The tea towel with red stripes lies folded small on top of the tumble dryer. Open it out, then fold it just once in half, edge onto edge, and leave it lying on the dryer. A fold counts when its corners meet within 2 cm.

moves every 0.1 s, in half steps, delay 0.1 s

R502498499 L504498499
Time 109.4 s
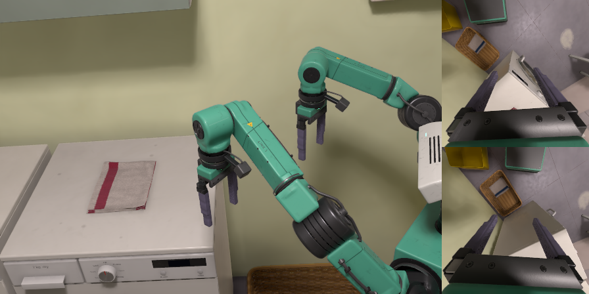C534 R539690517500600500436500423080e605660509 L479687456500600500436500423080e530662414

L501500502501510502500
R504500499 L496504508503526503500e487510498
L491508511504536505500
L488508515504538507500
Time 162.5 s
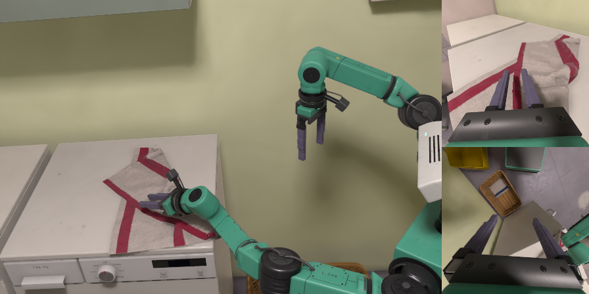C534 R539690517500600500436500423080e605660509 L419726519424537553557500582026e510708428

L483530506503506501500
L487532504
L494526502500502500500
L500520500
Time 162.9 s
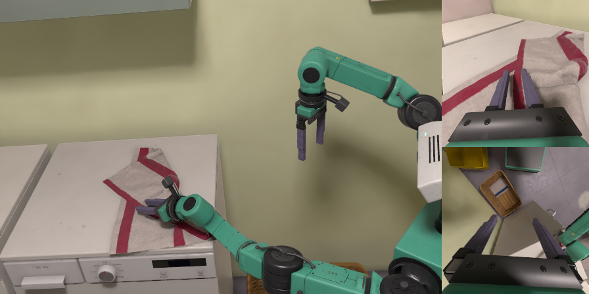C534 R539690517500600500436500423080e605660509 L416733521425537555560500580026e512711433

L504510499
hold
L505500496
hold
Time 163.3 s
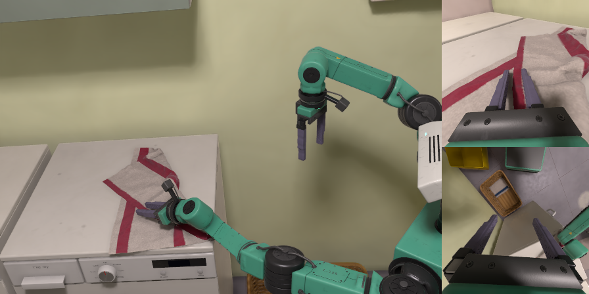C534 R539690517500600500436500423080e605660509 L415735521426537556560500580026e513713434

hold
L503500497501502502474
hold
hold
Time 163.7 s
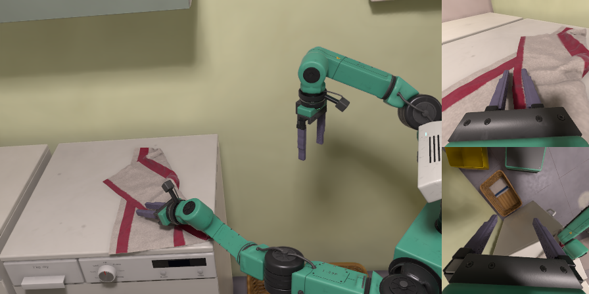C534 R539690517500600500436500423080e605660509 L415735521426536556560500580026e513713434

L505498496
L510486499
L518470502
L525452506
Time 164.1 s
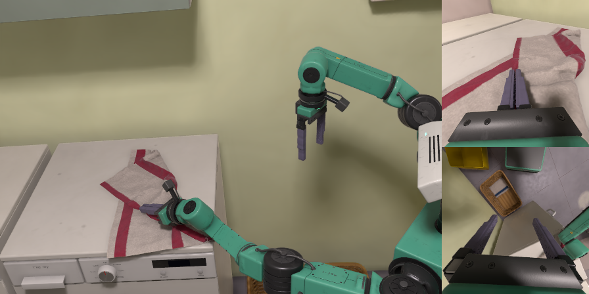C534 R539690517500600500436500423080e605660509 L416734521426536556561500580001e512713433

L528444507
L520462504
L509486501
hold
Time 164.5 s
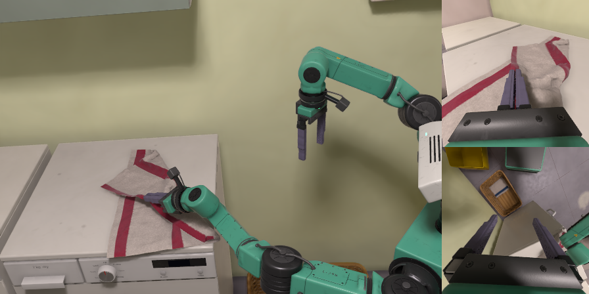C534 R539690517500600500436500423080e605660509 L420726522426536556560500580001e511708430

hold
hold
hold
L513464508506502504500
L521432518510502509500
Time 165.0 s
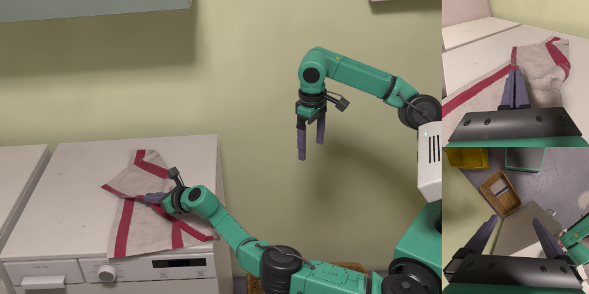C534 R539690517500600500436500423080e605660509 L420726522426536556561500580001e511708430

L530414526511504513500
L536414532511506515500
L545422540510508511500
L551432546507510508500
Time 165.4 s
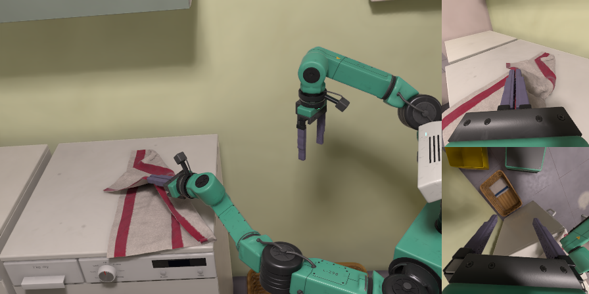C534 R539690517500600500436500423080e605660509 L424712527425527560562500578001e511705429

L561442549506512506500
L569452546503514503500
L579468545497514497500
L586486541489514491500e513464513
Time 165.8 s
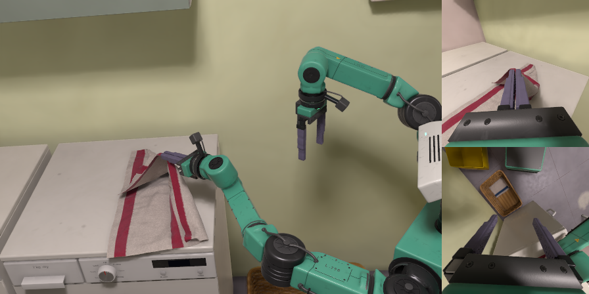C534 R539690517500600500436500423080e605660509 L438698538429520568569499572001e512701432

L591504537485514486500
L592518530482514485500
L591532524480516484500
L584546518480516484500
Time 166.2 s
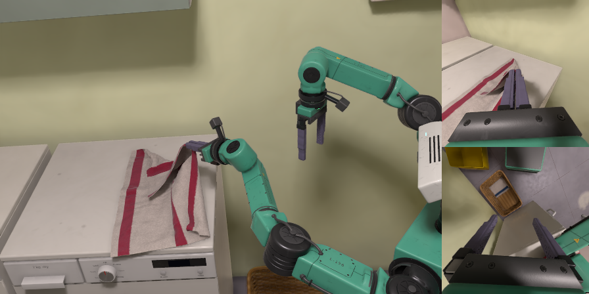C534 R539690517500600500436500423080e605660509 L456698546438532572576500565001e515695433

L580558513480516484500
L573568509480516484500
L565576505478518486500
L556580502481516487500
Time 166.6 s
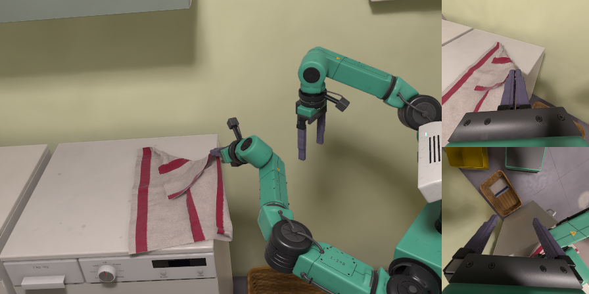C534 R539690517500600500436500423080e605660509 L473710550452549572583500556001e515694434

L542578500487510492500
L534572499492506494500
L523560499494502496500e499514503
L514546497495500497500
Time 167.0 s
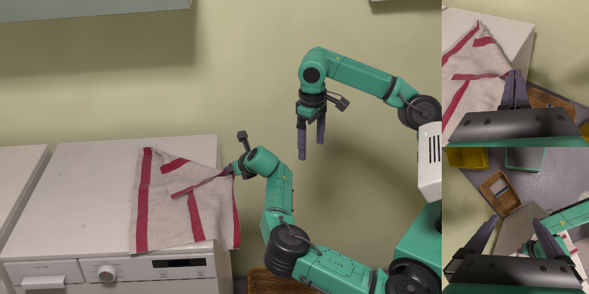C534 R539690517500600500436500423080e605660509 L482727550461560570587500549001e514698434

L510522499
L504506499
hold
hold
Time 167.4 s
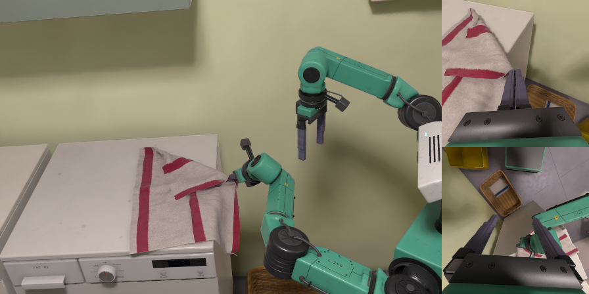C534 R539690517500600500436500423080e605660509 L484733550462562569587500549001e514699435

hold
hold
hold
hold
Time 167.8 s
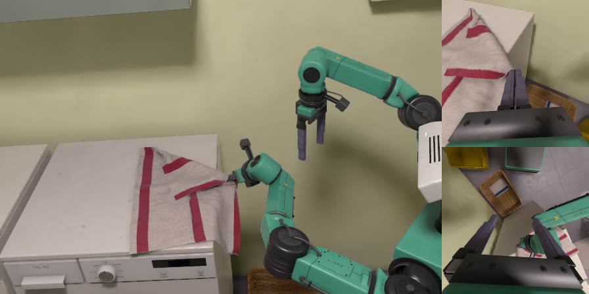C534 R539690517500600500436500423080e605660509 L484733550462562569587500549001e514699435

hold
R513480513501516502500 L501498497500500500540
R524464526504532505500e506504513 L501498497500500500540
R524464526504538507500e510504518 L502496499500500500540
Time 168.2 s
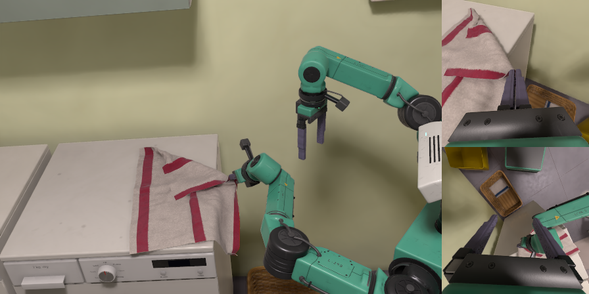C534 R540688518500600500433500426080e605660509 L484733550462562569587500549007e514699435

R517476520505538509500e511504515 L502492499503500501540
R510486511505536509500e516498509 L499468490508500504532
R506488506503536509500 L490442476511498507500
R502490506504536511500 L466440450508490506500
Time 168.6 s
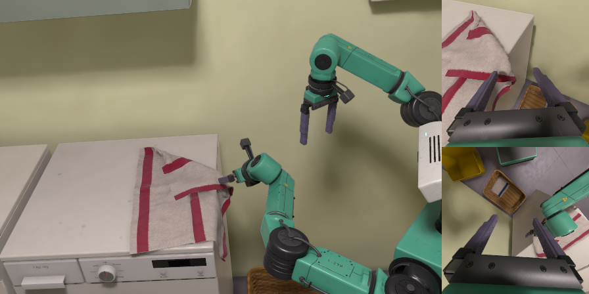C534 R543683523495600504417498445080e609660512 L484732550461561569587500549079e513699433

R499494504504536511500 L442458429503482503500
R493498504503536514500e514502510 L426474419501478502500
R485502505501536515500e510504511 L424482418500478500500
R479508507499534515500e506502506 L424486418500478500500
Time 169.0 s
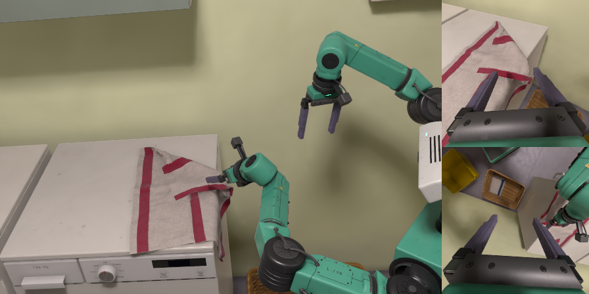C534 R543682524487599509404490472080e613659513 L473721537452556568581500558079e510696423

R475510506499534517500e506500504 L426486418500478500500
R470512506499534517500e499508511 L426488418500478500500
R465514508499534517500e494510513 L422492419500478500500
R458520508498534518500e492510509 L419500422500480500500
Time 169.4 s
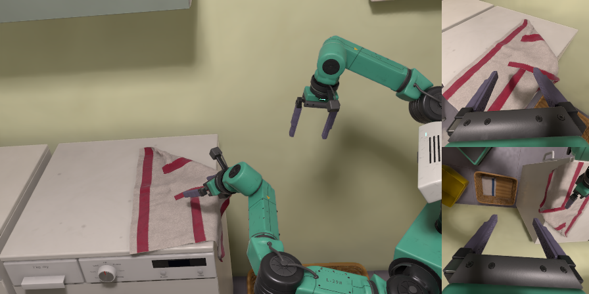C534 R537684526478597513402479497080e614660515 L456718519442555559571500570079e508696412

R456522507496534520500e493506504 L417508425500482500500
R452522508494532521500e489510506 L420510426500482500500
R450522508494532521500e482516510 L420510426500482500500
R448524507494532521500 L426510430498482501500
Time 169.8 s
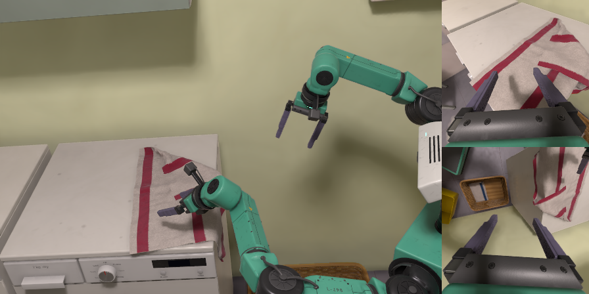C534 R527689528469594517409466522080e612661516 L439720503434556551561499580079e507698405

R444526509493530522500 L432510436498484501500
R442528509491530524500 L443506445500486500500
R441530507491530524500 L456504458500490500500
R441530507489528525500 L475500477501494502500
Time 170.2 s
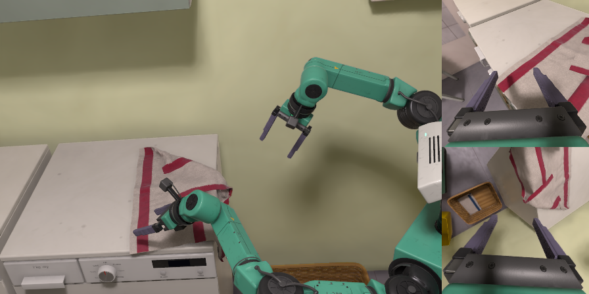C534 R515695530459589521423455544080e608664517 L423722489429556542551499586079e507699402

R439530508489528525500 L493498492
R437530509487526523500
R437530509487526523500
R439530508486526526500
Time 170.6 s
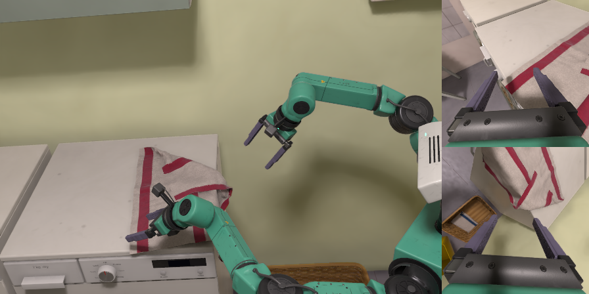C534 R501701531449583523442448563080e602668517 L420722486428556541549500587079e507700402

R439528508486526526500
R441528505484524527500
R441528505484522527500
R443528507482522527500
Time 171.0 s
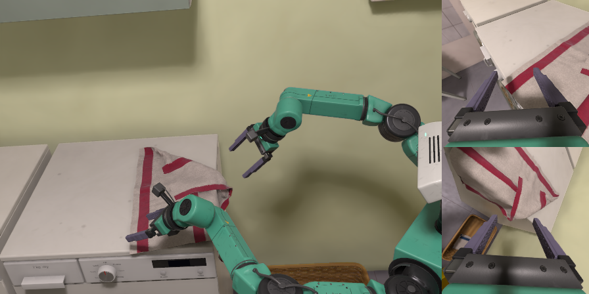C534 R487708533440576524465448578080e596673517 L420722486427556541549500587079e507700402

R445526506481522525500
R449524507479520526500
R453524503479520526500
R457522504479520526500
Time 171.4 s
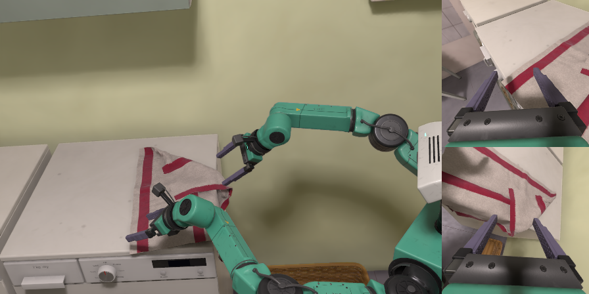C534 R475714534430568524488455589080e589680516 L420722486428556541549500587079e507700402

R458518501477518527500
R462516500477516527500
R466516501475516527500
R473512501475514527500
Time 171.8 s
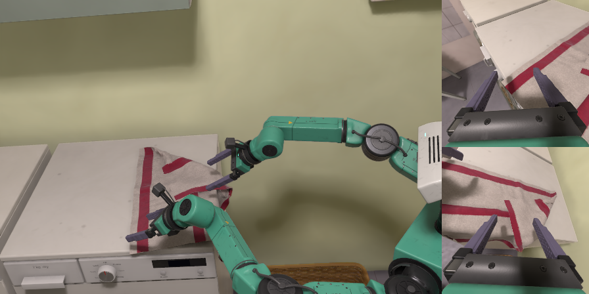C534 R465719534422558524507471595080e585686515 L420722486428556541549500587079e507700402

R478510499475514525500
R486508496475512525500e495524510
R490504495477510525500
R497502497484506516500
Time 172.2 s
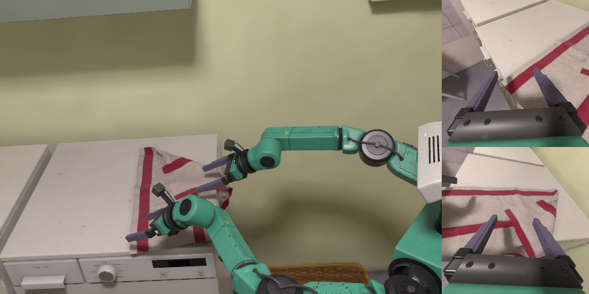C534 R460722534414547522521492597080e584691516 L420722486428556541549500587079e507700402

hold
hold
hold
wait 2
R506496500 L504498501
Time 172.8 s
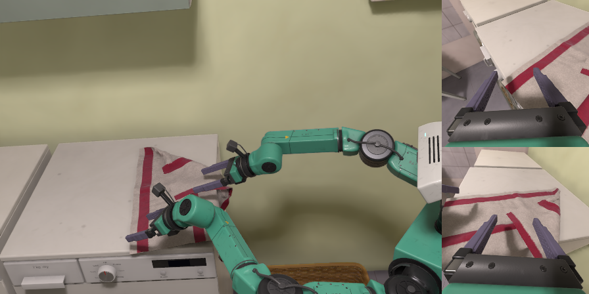C534 R459722534412542522524500597080e584692517 L420722486428556541549500587079e507700402

R509494501 L505498503
hold
hold
hold
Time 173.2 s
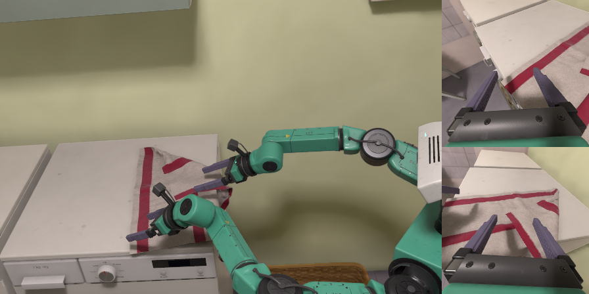C534 R459722534412542522524500597080e585691518 L420723487427556541549500587079e507700402

R503500497500500500460 L502498499500500500480
R504500499500500500460
R504498499500500500460
R504498499500500500472 L504496501
hold
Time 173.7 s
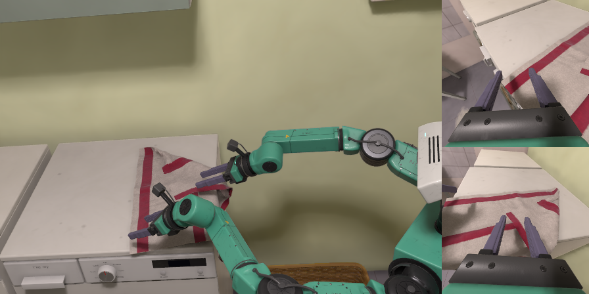C534 R459722534412542522524500597040e584691517 L420723487428556541549500587059e507700402

hold
R499506504499500503500 L504506505500498500500
R487526513500500506500 L505528521501490502500
R477544520501498508500 L505546532501486504500
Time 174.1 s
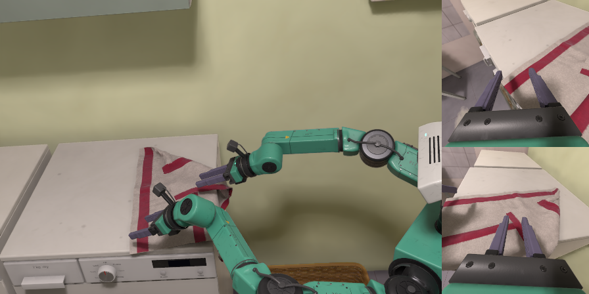C534 R458723534412541521524500597028e584692517 L420724487427556540547499588059e507700403

R477550520502498506500 L503550533502486506500
R487546517501500504500 L504542524501490504500e499514534
R497532505501500504500 L506530511501494502500e499508523
R504520501 L504518501
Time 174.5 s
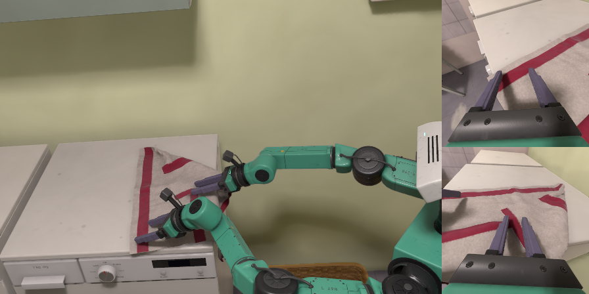C534 R454734538410538521523500597028e580705516 L420734494422554533539500592059e506704409

R506510498 L504510499
hold
hold
R506502498500500500472
